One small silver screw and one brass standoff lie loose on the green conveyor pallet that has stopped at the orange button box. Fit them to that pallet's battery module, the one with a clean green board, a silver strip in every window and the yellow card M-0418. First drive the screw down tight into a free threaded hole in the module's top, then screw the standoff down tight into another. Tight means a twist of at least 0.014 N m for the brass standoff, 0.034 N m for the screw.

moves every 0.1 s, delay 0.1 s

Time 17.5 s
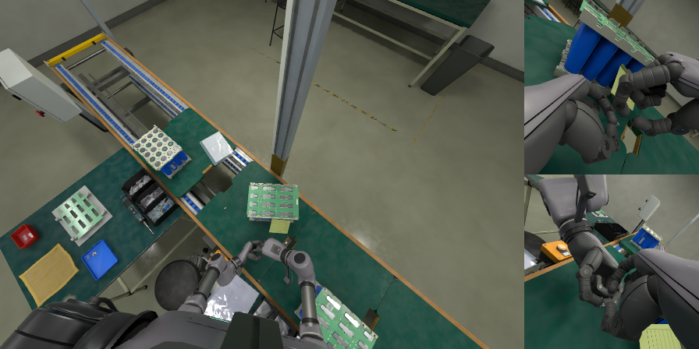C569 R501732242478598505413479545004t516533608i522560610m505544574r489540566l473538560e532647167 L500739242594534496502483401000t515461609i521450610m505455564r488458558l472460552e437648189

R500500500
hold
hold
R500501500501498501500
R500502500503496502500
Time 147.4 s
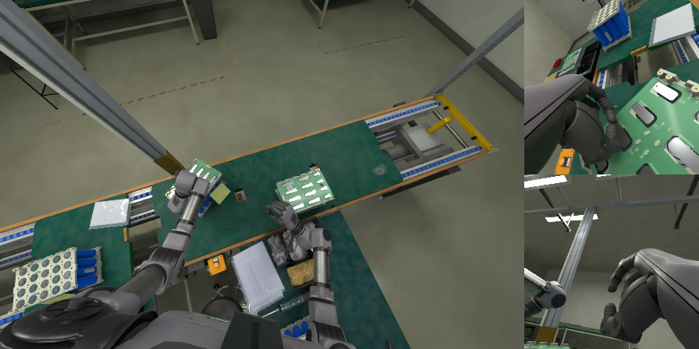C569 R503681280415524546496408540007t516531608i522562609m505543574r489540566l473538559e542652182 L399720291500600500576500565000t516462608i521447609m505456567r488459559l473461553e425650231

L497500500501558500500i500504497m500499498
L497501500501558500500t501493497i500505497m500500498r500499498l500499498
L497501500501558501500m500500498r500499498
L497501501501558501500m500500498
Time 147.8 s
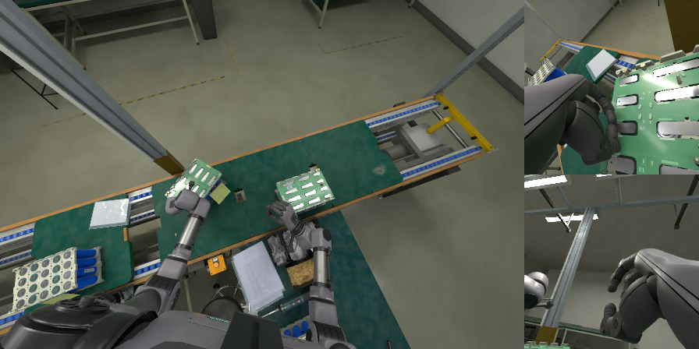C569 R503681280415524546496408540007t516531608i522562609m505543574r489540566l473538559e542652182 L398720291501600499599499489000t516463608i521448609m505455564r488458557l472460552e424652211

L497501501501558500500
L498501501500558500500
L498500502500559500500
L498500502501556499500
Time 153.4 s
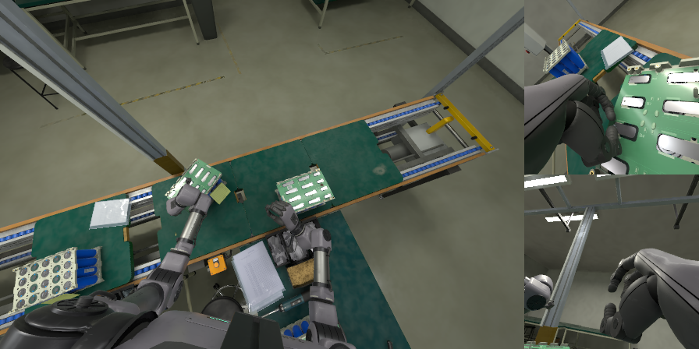C569 R503681280415524546496408540007t516531608i522562609m505543574r489540566l473538559e542652182 L399720291501600501595499532001t516465608i522443609m505457574r489460566l473462560e425652216

L502499501499447500500t499500500i500503500
L501499500499453500500t499500500i500504500
L501499500498465500500t500501500i500504500
L501499500499483500500i500504500
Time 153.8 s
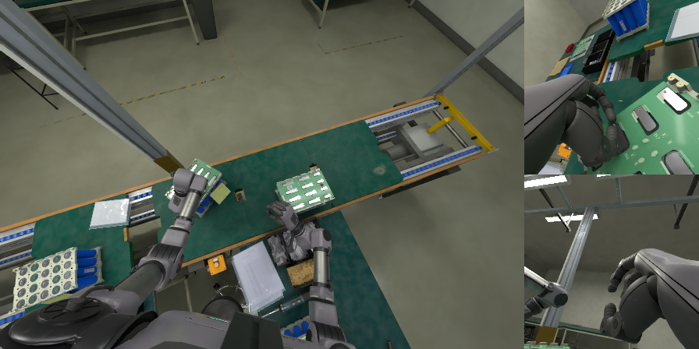C569 R503681280415524546496408540007t516531608i522562609m505543574r489540566l473538559e542652182 L399720291499600501551499586000t515465608i522446609m505457574r489460566l473462560e424650234

L501500500499495499500t501499500i500500501
L500500499t501496499i500502499m500500499r500499499l500500499
Lt501493497i500504497m500500497r500500497l500500497
Lt500499500i500501500m500499500r500500501l500501500
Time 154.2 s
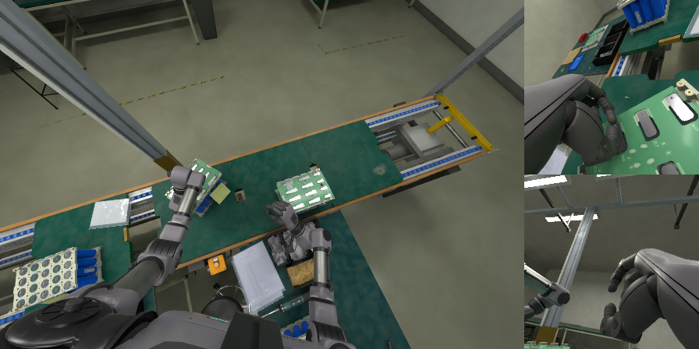C569 R503681280415524546496408540007t516531608i522562609m505543574r489540566l473538559e542652182 L400720291500600500544500590000t516463608i521447609m505457574r489460565l473462559e423649237

Lr500500501l500500501
L499500500500508500500t500498499i500503498m500500501r500500501l500500501
L499500500500523500500t500495498i499505497m500500497r500500497l500500498
L499500499500539500500
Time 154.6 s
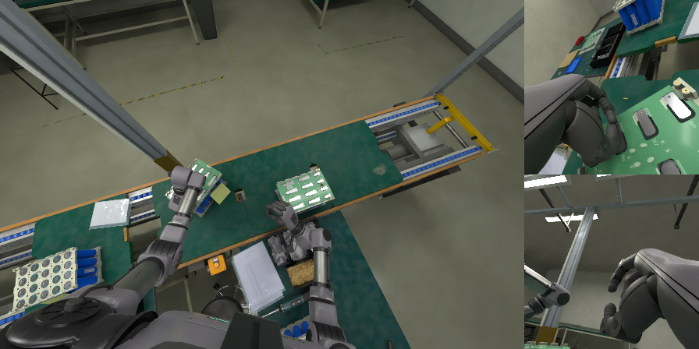C569 R503681280415524546496408540007t516531608i522562609m505543574r489540566l473538559e542652182 L399720291500600500551500586000t515463608i521448609m505456574r489460566l473463559e423649237

L498500499501550500500i500504498m500500497r500500497l500500497
L498500499501556500500i500505497m500500497r500500497
L498501500500558500500t501494498m500500497l500500498
L498501500500559501500t501493497i499506496m500500497r500500497l500500498
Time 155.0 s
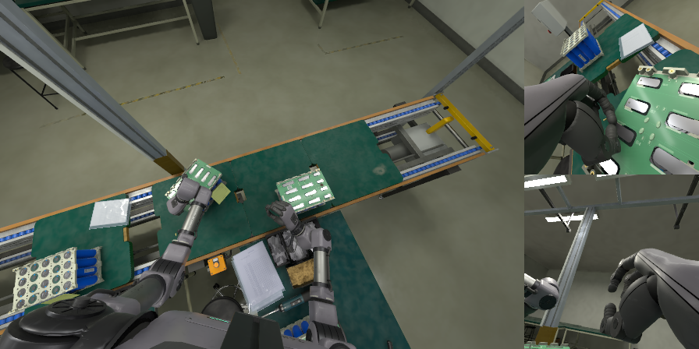C569 R503681280415524546496408540007t516531608i522562609m505543574r489540566l473538559e542652182 L399720291501600500594500534000t515463608i521448609m505456569r489460561l473463556e426652223

L498501501501559500500
L497501501501559500500t501496498i500504498m500500497r500499498l500499498
L498501501501558500500
L498501501501558500500
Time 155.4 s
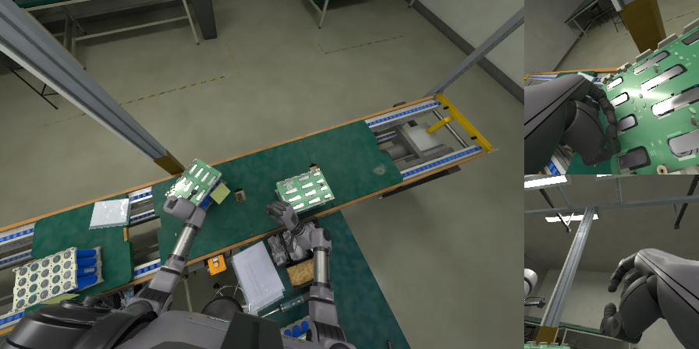C569 R503681280415524546496408540007t516531608i522562609m505543574r489540566l473538559e542652182 L398720292500600499589500455000t516463608i521449609m505456566r489459559l473462553e420650203

L498501501501559500500i500503498m500500501r500499500l500499500
L499500501500556499500
L499500501500552499500
L499500501501548499500
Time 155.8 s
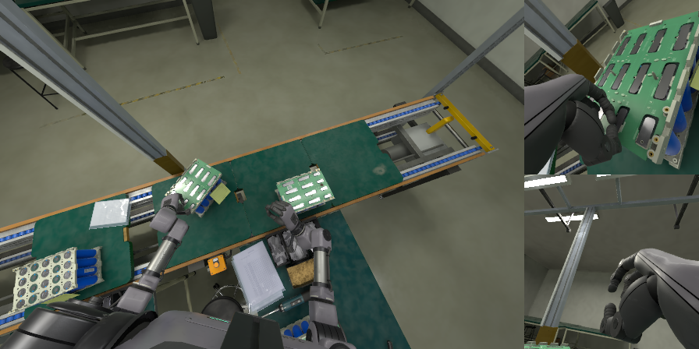C569 R503681280415524546496408540007t516531608i522562609m505543574r489540566l473538559e542652182 L398720292500600499529499404000t516463608i521448609m505456566r488458559l473461553e404643193

L499500501501546499500
L499501501500545500500
L499501501500544500500
L500501501499544499500
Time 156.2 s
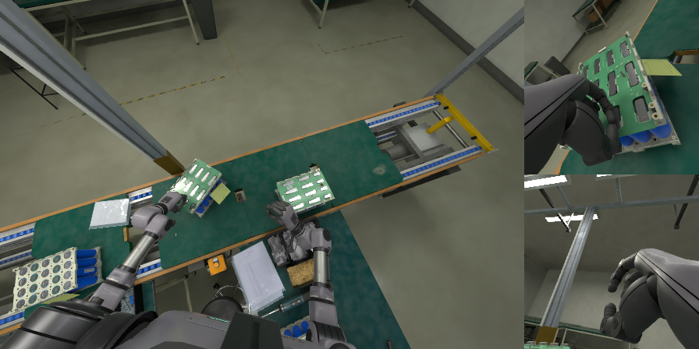C569 R503681280415524546496408540007t516531608i522562609m505543574r489540566l473538559e542652182 L398720293499600500465500406000t517463608i521448609m505456566r488458559l473461553e389635197

L500501501499545499500
L501500500499550499500
L501500500500555499500
L502500499500558499500
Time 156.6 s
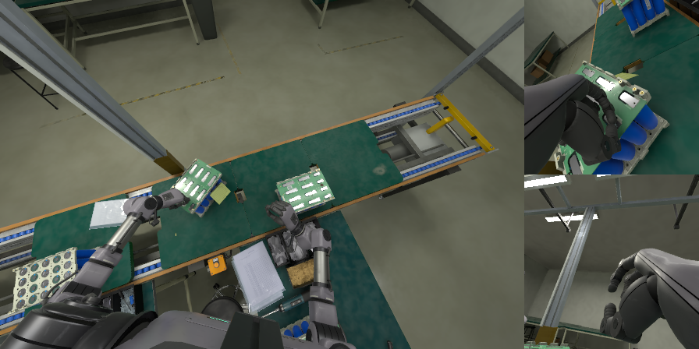C569 R503681280415524546496408540007t516531608i522562609m505543574r489540566l473538559e542652182 L399720293499600500415499447000t516462608i521448609m505456566r488458559l473461553e380631211

L502500499499558499500
L502500498498558499500
L501500497499558500500
L500500497499559500500
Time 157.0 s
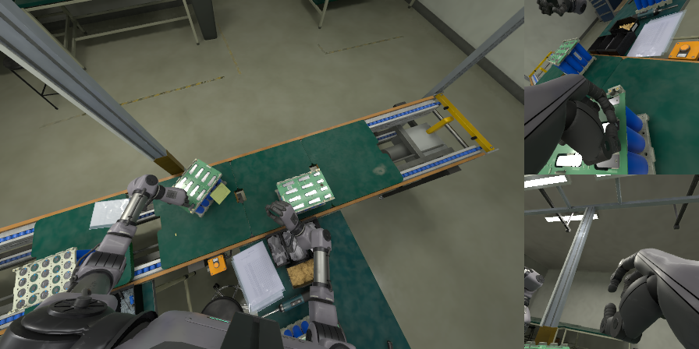C569 R503681280415524546496408540007t516531608i522562609m505543574r489540566l473538559e542652182 L400720293500600501403500525000t516462608i521448609m505456566r488458559l473461553e389636229

L500500497499558500500
L499500497498552501500
L499500498499545501500t500497499i500503499m500500501r500500501l500500501
L499500499499528501500t500499500i500501500
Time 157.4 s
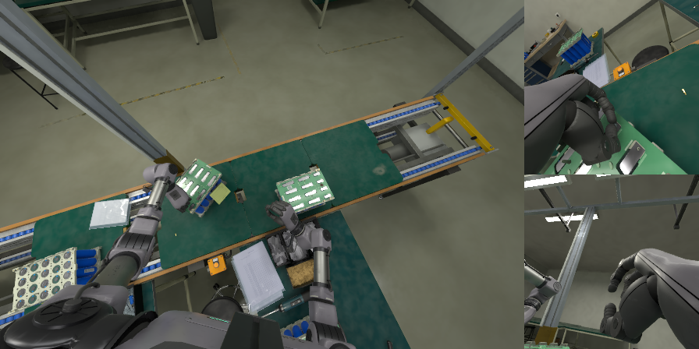C569 R503681280415524546496408540007t516531608i522562609m505543574r489540566l473538559e542652182 L400720292501600501447500585000t516462608i521448609m505456566r488458559l473461553e404641242

Lt501500500i500499500m500500499r500500499l500500499
Lt500501500m500500499r500500499l500500499
Li500499500
Lt500502500i500499500
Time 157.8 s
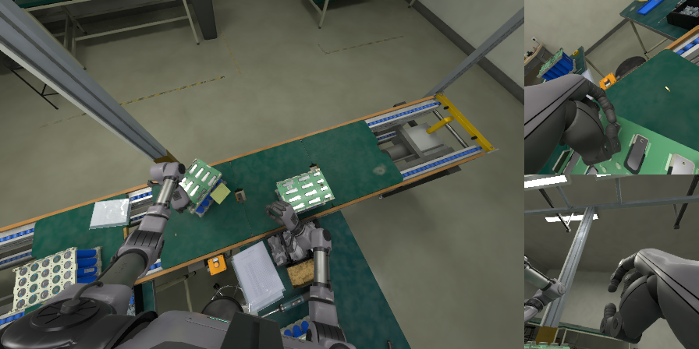C569 R503681280415524546496408540007t516531608i522562609m505543574r489540566l473538559e542652182 L400720292500600500462500593000t516463608i521447609m505456566r488458558l473461553e410643244

L500500500t500502500i500497500
Lt500501500i500498500
Li500497500m500500504r500501503l500501503
Lm500500506r500501505l500501504
L500500500500499500500m500500506r500501506l500501505
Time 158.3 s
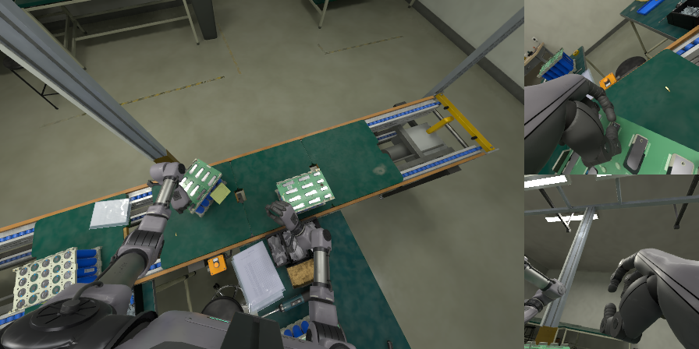C569 R503681280415524546496408540007t516531608i522562609m505543574r489540566l473538559e542652182 L400720292500600500462500592000t516464608i522444609m505456567r488459559l473461553e410643244

L500500500500486500500m500500504
L500500501500470500500r500500503l500500502
L498500502500456500500m500500502l500500501
L499500502500448500500l500500501
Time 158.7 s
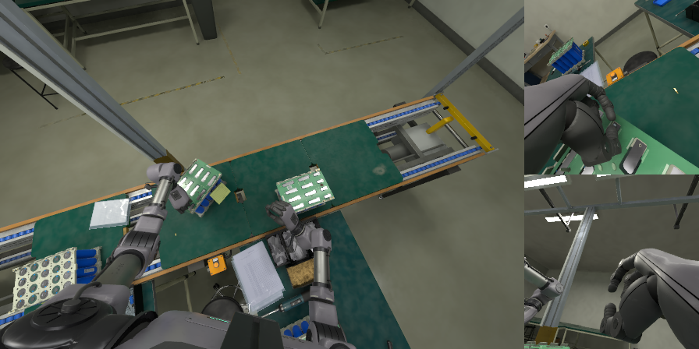C569 R503681280415524546496408540007t516531608i522562609m505543574r489540566l473538559e542652182 L400720292500600500444500583000t516464608i522443609m505456573r489460565l473462558e406642243

L499500501500443499500
L499500501501442499500
L498500502501441499500
L498500501501441499500
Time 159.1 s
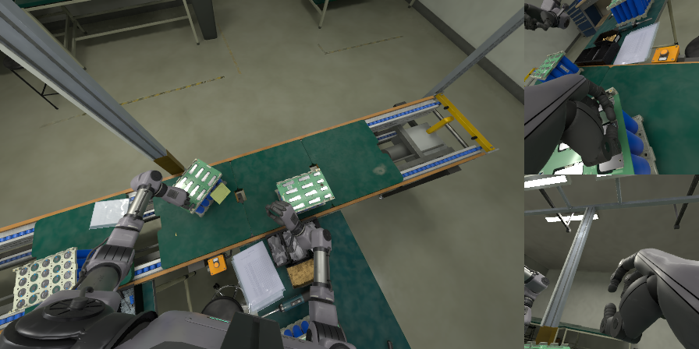C569 R503681280415524546496408540007t516531608i522562609m505543574r489540566l473538559e542652182 L400720293499600500403499523000t516464608i522443609m505456574r489460566l473462559e391637231

L498500500501442499500
L498500500501443500500
L499500500501447500500
L500499500502451499500
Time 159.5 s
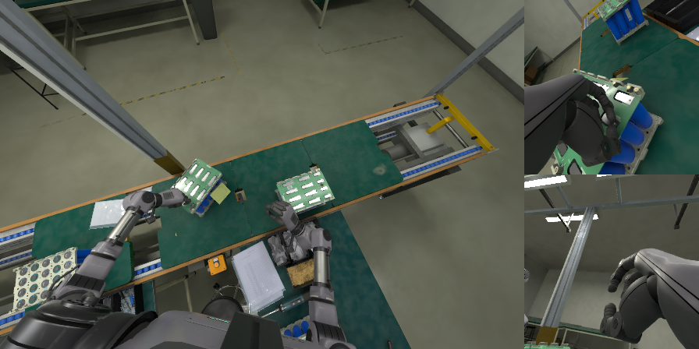C569 R503681280414524546496408540007t516531608i522562609m505543574r489540566l473538559e542652182 L398720293499600498417498445000t516464608i522442609m505456574r489460566l473462559e381631213

L500499499502455500500
L500499499502456500500
L500500499502456500500
L500500499501454501500
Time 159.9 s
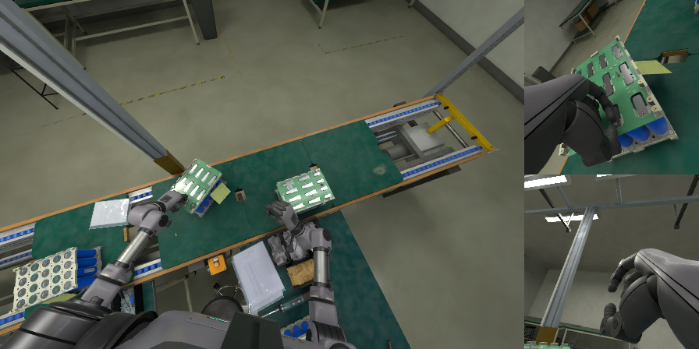C569 R503681280415524546496408540007t516531608i522562609m505543574r489540566l473538559e542652182 L398720293500600499468499405000t516464608i522442609m505456574r489460566l473462559e387634199

L500500499501453501500
L501500499501451501500
L500500499501447501500
L501500499501444501500
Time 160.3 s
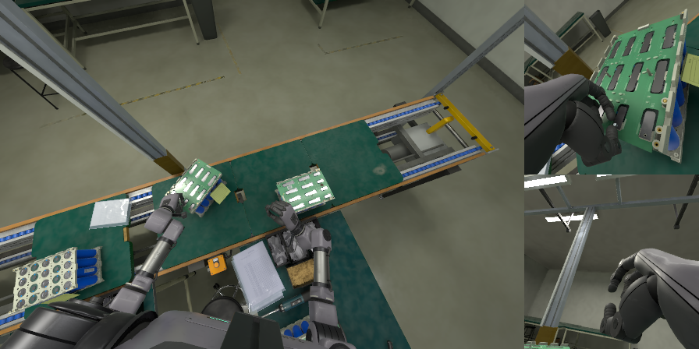C569 R503681280415524546496408540007t516531608i522562609m505543574r489540566l473538559e542652182 L398720292501600499534499406000t516464608i522442609m505456574r489460566l473462559e402642193

L501500499500442501500
L502499499500442501500
L501499499500442501500
L502499499499441501500
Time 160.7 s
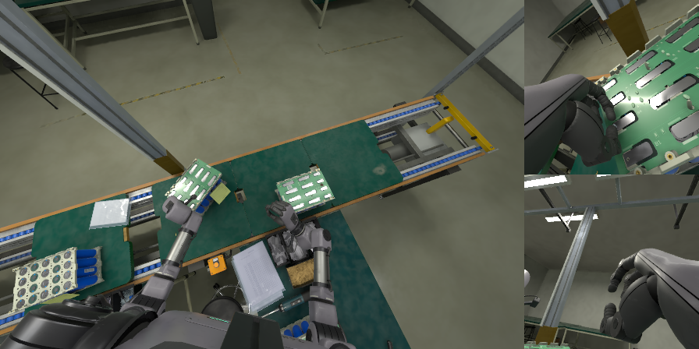C569 R503681280415524546496408540007t516531608i522562609m505543574r489540566l473538559e542652182 L398720291501600500590499457000t516464608i522442609m505456574r489460566l473462559e418649201

L502500499499442501500
L503499500499442501500t500501500
L503500500499442500500
L502499501499444500500i500502500
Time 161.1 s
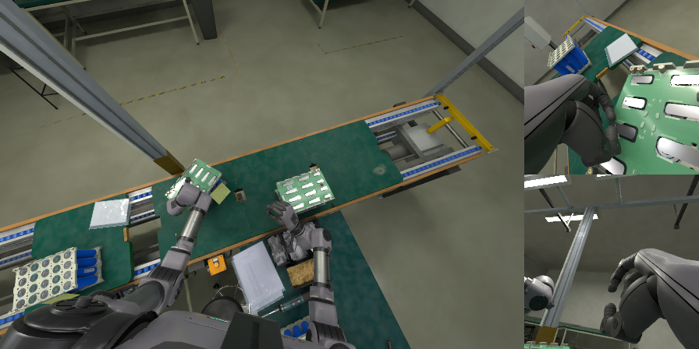C569 R503681280415524546496408540007t516531608i522562609m505543574r489540566l473538559e542652182 L399720291500600501593499537000t515465608i522442609m505456574r489460566l473462559e426652220

L501499501498451500500i499505500
L501499501498463500500
L501499500499479500500i499505500
Lt500498500i500501500
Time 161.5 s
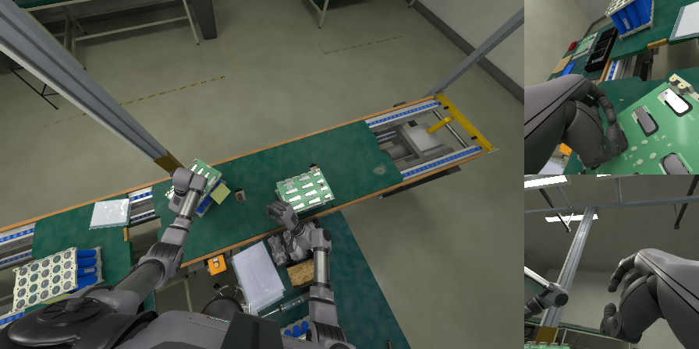C569 R503681280415524546496408540007t516531608i522562609m505543574r489540566l473538559e542652182 L399720291500600500549500587000t515465608i521447609m505456574r489460566l473462559e423649236

Lt501495499i500502498m500500498r500500499l500500499
Lt501492498i500505497m500500497r500500497l500500497
Lt501493497i500505496m500500497
Li500506496m500500497r500500497
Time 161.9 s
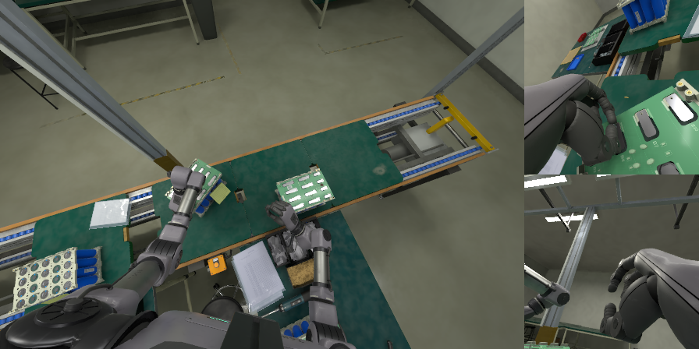C569 R503681280415524546496408540007t516531608i522562609m505543574r489540566l473538559e542652182 L400720291500600500544500590000t516463608i521448609m505456573r489459565l473462558e423649237

L500500500500506500500m500500497r500500497l500500498
L499500500500520500500m500500497l500500498
L498500500500536500500m500500497r500500497l500500498
L498500500500549500500m500500497l500499498
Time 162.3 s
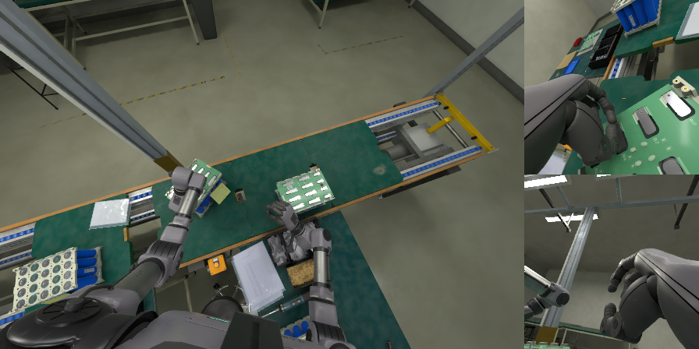C569 R503681280415524546496408540007t516531608i522562609m505543574r489540566l473538559e542652182 L399720291500600500553500585000t515463608i521448609m505456569r489459561l473462555e424649235

L498500500500555500500m500500497r500499497l500499498
L498501500500557500500
L498501500501558500500m500500497r500499498l500499498
L498501500501557500500
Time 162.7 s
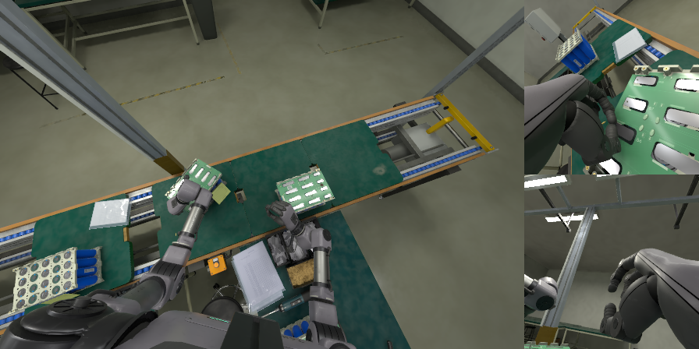C569 R503681280415524546496408540007t516531608i522562609m505543574r489540566l473538559e542652182 L399720291500600499596500527000t516463608i521448609m505456565r488459558l473461553e426652218

L498501501501557500500
L498501501500557500500t501493497i500506497m500499499r500499499l500499499
L498500501501558500500
L498501501501558499500
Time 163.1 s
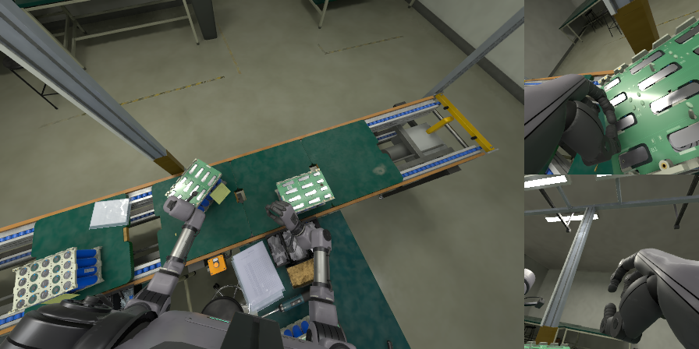C569 R503681280415524546496408540007t516531608i522562609m505543574r489540566l473538559e542652182 L398720292500600499586500449000t516463608i521448609m505456563r488458556l472460551e417649200

L498501501500556499500
L499501501500552499500
L499501501501549499500
L499501501501547499500
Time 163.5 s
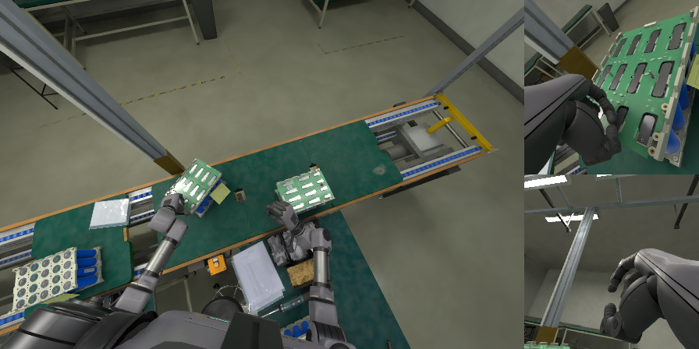C569 R503681280415524546496408540007t516531608i522562609m505543574r489540566l473538559e542652182 L398720292499600499524499403000t516463608i521448609m505455563r488457556l472460551e401641193

L499501501500545499500
L499501501499544499500
L499501501499544499500
L499501501499545499500t500495498i500503498m500500501r500500501l500500501
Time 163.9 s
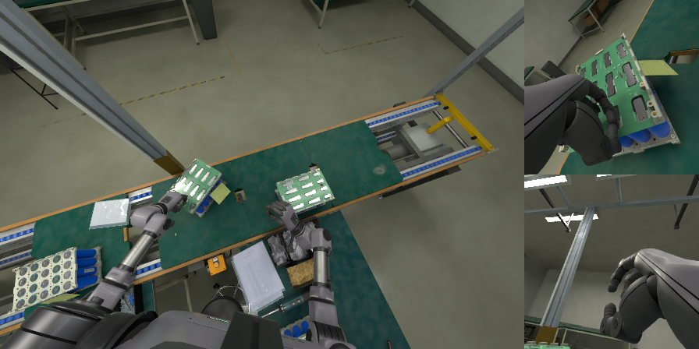C569 R503681280415524546496408540007t516531608i522562609m505543574r489540566l473538559e542652182 L399720293499600500461500408000t516463608i521448609m505455563r488457556l472460551e386634199

L500501501499548499500m500500502r500501502l500501502
L500501501499552499500t499496499m500501503
L501500501499556499500
L501500501499558499500m500500502r500500502l500501501
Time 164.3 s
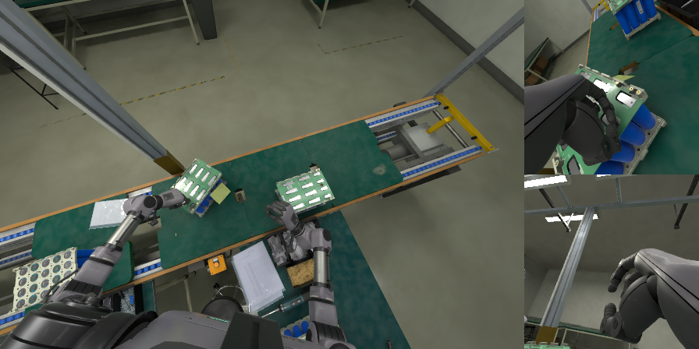C569 R503681280415524546496408540007t516531608i522562609m505543574r489540566l473538559e542652182 L399720293499600500412499453000t516463607i521447609m505456564r488458558l472460552e381631214

L501500500499559499500
L501500500499558499500
L501500499499557499500
L501500499499557500500
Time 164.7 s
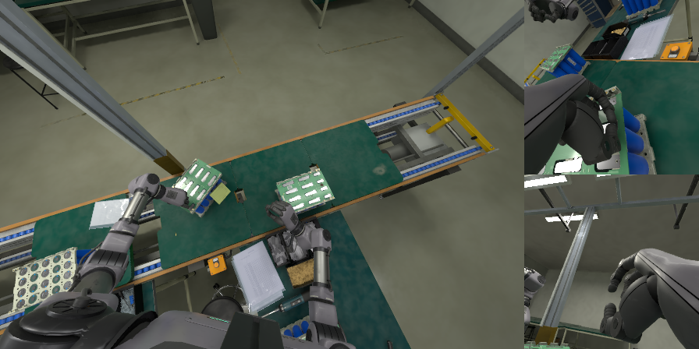C569 R503681280415524546496408540007t516531608i522562609m505543574r489540566l473538559e542652182 L400720292500600501405499532000t516462608i521447609m505456566r488458559l473461553e392637232

L501500499498552501500
L501500499498545501500l500500501
L501500499498530500500t500499499i500502499
L501500500499513500500t500500499i500500499l500500499
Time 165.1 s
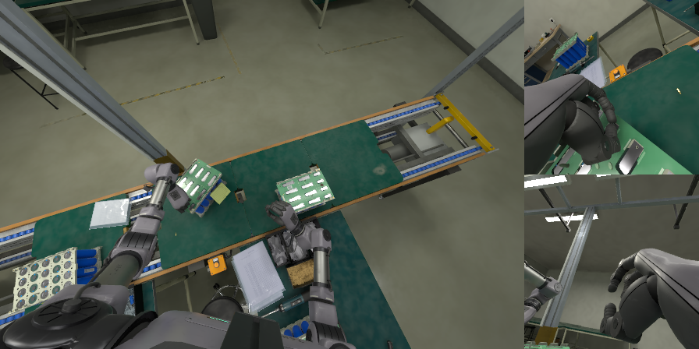C569 R503681280415524546496408540007t516531608i522562609m505543574r489540566l473538559e542652182 L400720292500600501452499588000t516462608i521447609m505456566r488458559l473461553e407642243

Lt500501500i500499500l500500499
L501500500i500498500
Lt500502500
Li500497500m500500502r500501501l500500502
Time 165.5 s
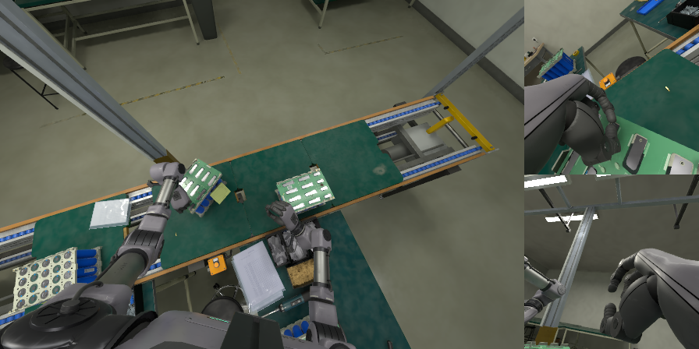C569 R503681280415524546496408540007t516531608i522562609m505543574r489540566l473538559e542652182 L400720292500600500462500593000t516463608i521446609m505456566r488458559l473461553e410643244

Lt500501500i500497500m500501504r500501504l500501504
Lm500501505r500501505l500501505
L500500501500489500500t500501501m500501505r500501504
L500500501500473500500r500501503l500500502
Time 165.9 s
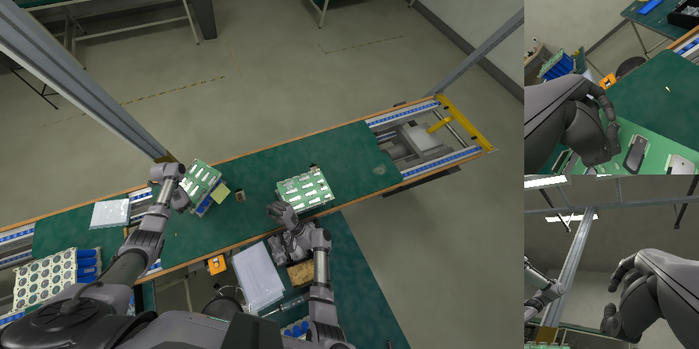C569 R503681280415524546496408540007t516531608i522562609m505543574r489540566l473538559e542652182 L400720292500600500462500592000t515464608i522443609m505457570r489459563l473462557e410643244

L498500501500459500500m500500502l500500501
L498500502500449500500r500500501l500500501
L499500502500443500500
L499499502501442499500m500500501
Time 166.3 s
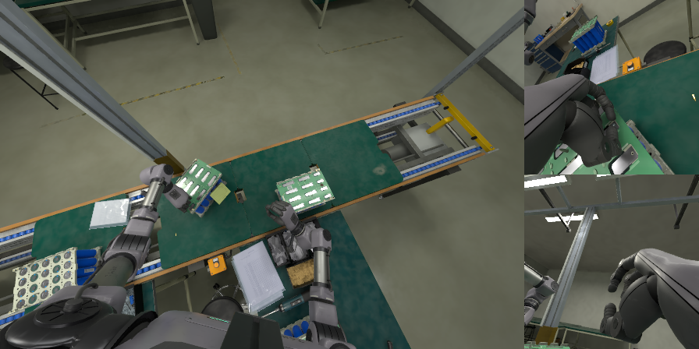C569 R503681280415524546496408540007t516531608i522562609m505543574r489540566l473538559e542652182 L400720292499600500422500562001t515465609i522442609m505457573r489460566l473462559e400640240

L499499501501442499500
L498500501501441499500
L498500500501441499500
L498500499501442499500
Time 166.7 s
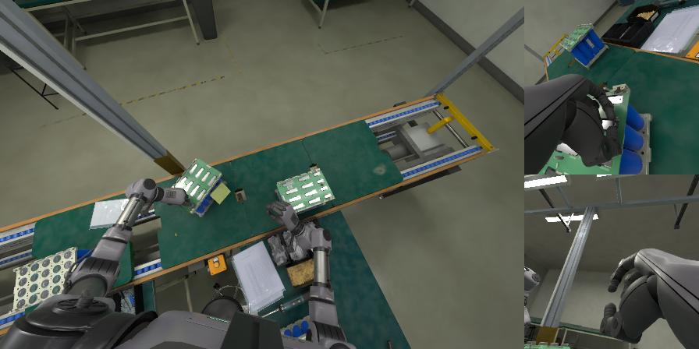C569 R503681280414524546496408540007t516531608i522562609m505543574r489540566l473538559e542652182 L399720293499600499401499486001t515465609i522442609m505457574r489460566l473462559e385634223

L498500499501446500500
L499500500502450500500
L500500500502454500500
L500499499502456500500
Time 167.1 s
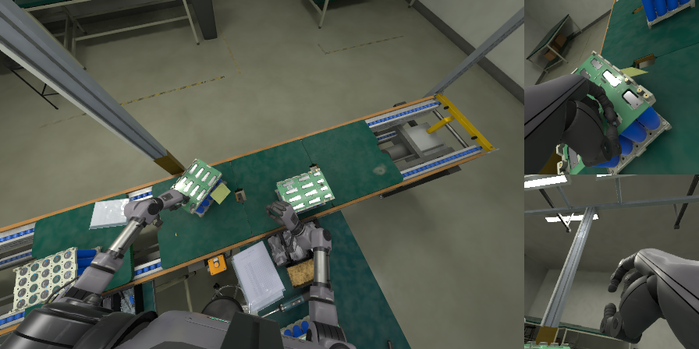C569 R503681280415524546496408540007t516531608i522562609m505543574r489540566l473538559e542652182 L398720293499600498439498421001t515465609i522442609m505457574r489460566l473462559e382631205

L500499500502456500500
L500500499501455500500
L500500499501453501500
L500500499501451501500
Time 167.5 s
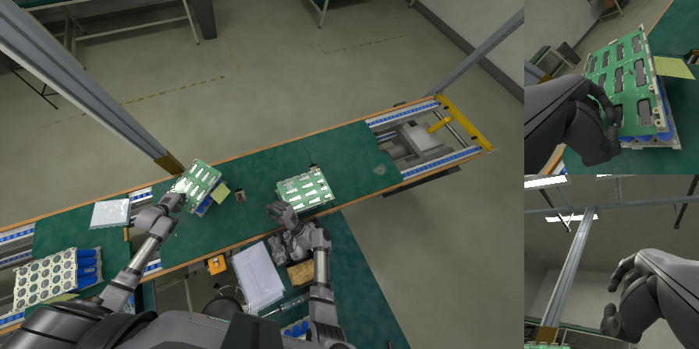C569 R503681280415524546496408540007t516531608i522562609m505543574r489540566l473538559e542652182 L398720292501600499496499400001t515465609i522442609m505457574r489460566l473462559e394638195

L500500499501448501500
L500500499500445501500
L501500499500442501500
L502499499500442502500
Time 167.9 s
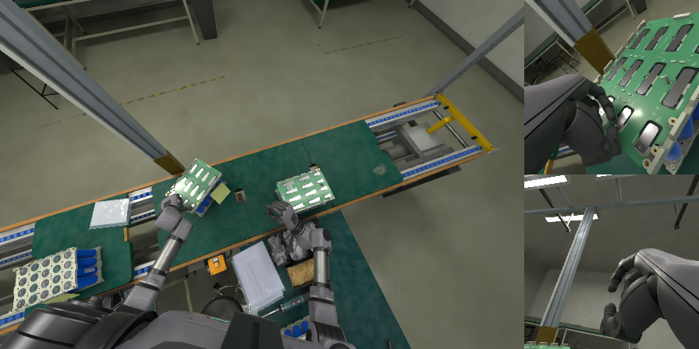C569 R503681280415524546496408540007t516531608i522562609m505543574r489540566l473538559e542652182 L398720291501600500563499423001t515465609i522442609m505457574r489460566l473462559e409645195

L502499499500442502500
L502500499499442501500
L502500499499441500500
L502499499499442500500
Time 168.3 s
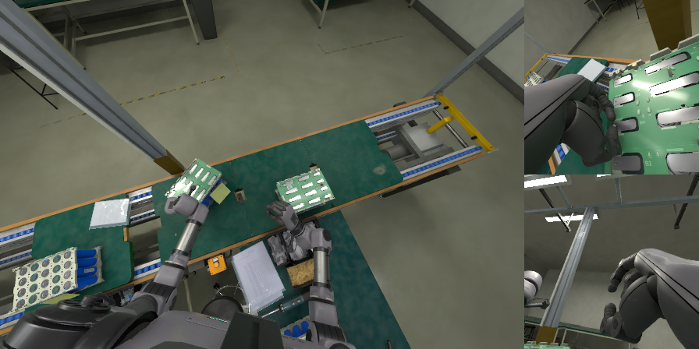C569 R503681280415524546496408540007t516531608i522562609m505543574r489540566l473538559e542652182 L398720291501600501600499493001t515465609i522442609m505457574r489460566l473462559e423651209

L502499500499443501500
L502499501499444501500t500498500i500502501
L502499501498450500500t500499500i499504501
L501499500498459500500i499505500
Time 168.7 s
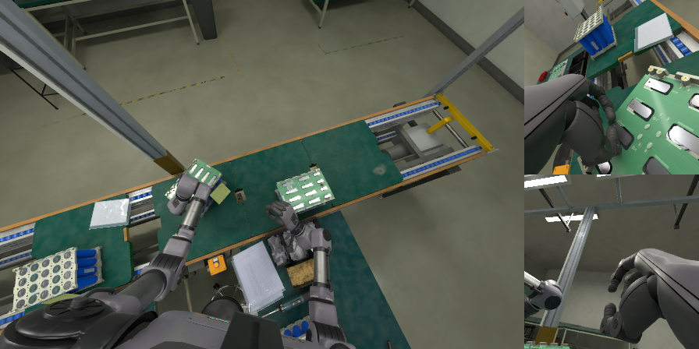C569 R503681280415524546496408540007t516531608i522562609m505543574r489540566l473538559e542652182 L399720291500600501574499567000t515465609i522443609m505457574r489460566l473462559e425651229

L501499500499476500500i499506500
Lt500497499i500502498m500500499
Lt501494498i500503497m500500497r500500498l500500498
Lr500500497
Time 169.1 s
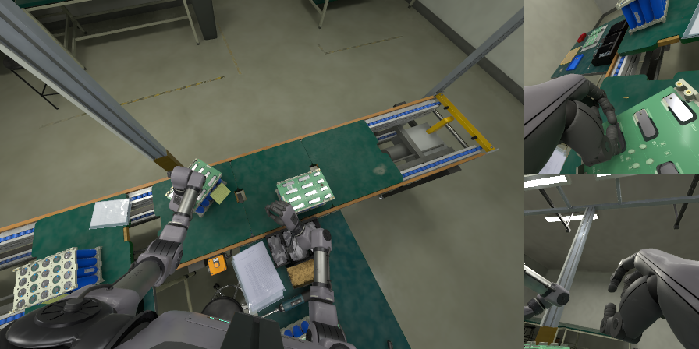C569 R503681280415524546496408540007t516531608i522562609m505543574r489540566l473538559e542652182 L399720291500600500544500590000t515464608i521448610m505457574r489460566l473462559e423649237

Li500503498m500500497r500500497l500500497
Li500505498m500500497r500500497
L500500500500503500500t501495497i500505497m500500497r500500497l500500498
L499500499500517500500t501494497i500506497m500500497r500500497l500500498
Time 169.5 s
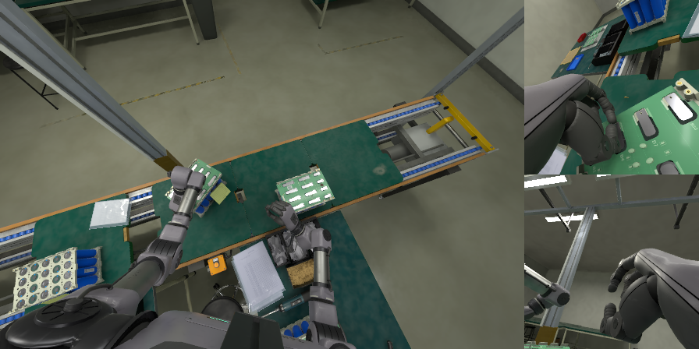C569 R503681280415524546496408540007t516531608i522562609m505543574r489540566l473538559e542652182 L400720291500600500544500590000t516462608i521448609m505457570r489460562l473462556e423649237

L499501499500533500500m500500497r500500497l500500498
L498501499500546500500m500500497r500499497l500499498
L498501500500554500500t501493497m500500497l500499498
L497501500500558500500m500500497r500499498l500499498
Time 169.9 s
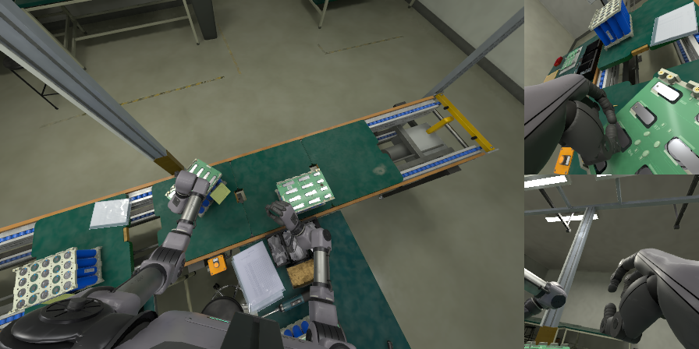C569 R503681280415524546496408540007t516531608i522562609m505543574r489540566l473538559e542652182 L399720291500600500575500566000t516463608i521448609m505457566r489460559l473462554e426651229

L497501500500558500500t501496498i500503498m500499498r500499499
L497501500500559501500m500499500r500499500l500499500
L497501501501558501500
L498501501501557500500m500500503r500500502l500500501
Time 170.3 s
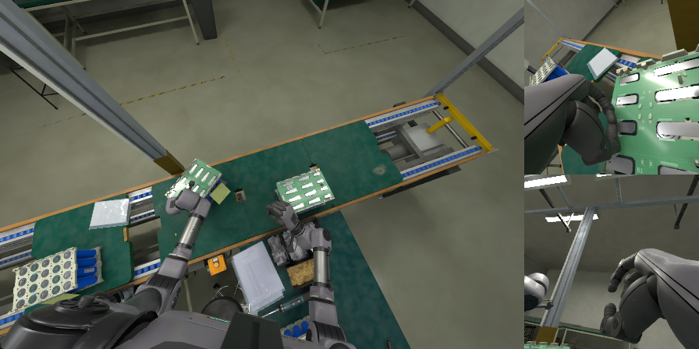C569 R503681280415524546496408540007t516531608i522562609m505543574r489540566l473538559e542652182 L398720291500600499600500491000t516463608i521448609m505456564r488458557l473461552e423651209

L498501501501558499500
L498501502500557499500
L498500502500557500500
L499500502501553500500
